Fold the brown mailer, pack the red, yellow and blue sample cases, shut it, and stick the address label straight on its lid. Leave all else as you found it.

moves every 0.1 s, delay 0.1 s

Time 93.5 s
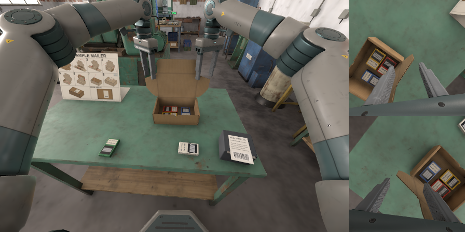C543 R542573396501600497414499449079e590525330 L470573399500600498432501574057e422517330 E501543

R500513497500500500494 L500513497500500500494
R500504492500502500500 L499504492500498500500
R500500486500504500494 L499500486500496500494
R498498481 L500498481501495500500
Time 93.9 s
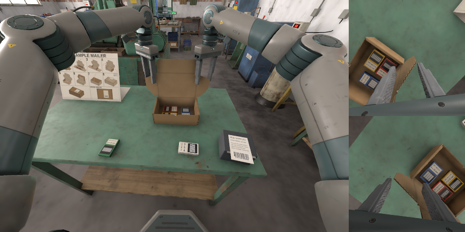C543 R542577395501600497414499449067e592527330 L470577398500600498431501573046e420518331 E501543

R495498480500503500494 L502498480500495500494
R492498482500500501500 L504498484500493500500
R490499486500499501494 L505499488500489500494
R489499490500505500500 L506499492500487500500
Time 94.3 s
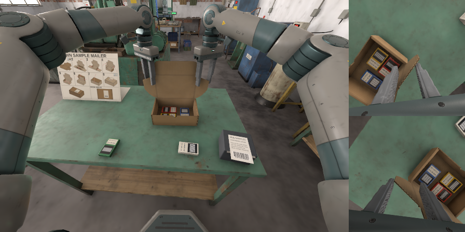C543 R540576389500600498412499452055e596527329 L471576393500600499427501568034e416517329 E501543

R488499492500514500494 L507499492500485500494
R488499493500521500500 L508499493499482500500e506497500
R488499495500524500494 L510499492499478500494e509495501
R488499495500525500500 L512499493499476500500
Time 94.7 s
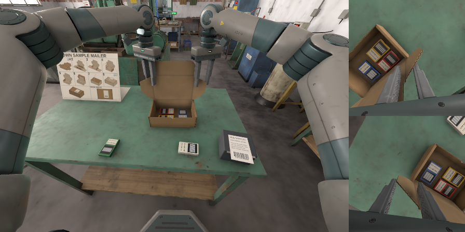C543 R538576387501600498406500465044e596527329 L472576390499600499416500554024e415516328 E501543

R488499496501525501494 L513499494500475500494
R489500496502525501500 L512499495501475500500
R490501495504524501494 L510499495501474500494
R491503492508521501500 L510500495502474499500
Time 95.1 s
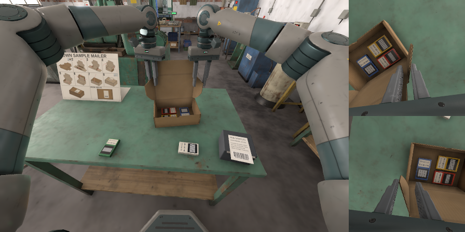C543 R534577386500600499400500493033e595526329 L476577389499600499404500529013e417514328 E501543

R493505488512517501494 L509501494504475499496e501493497
R496508484518511500500 L508503492508478499500
R498510481521506500494 L506505488512482499497
R499511479524502500500 L503508484517489498500
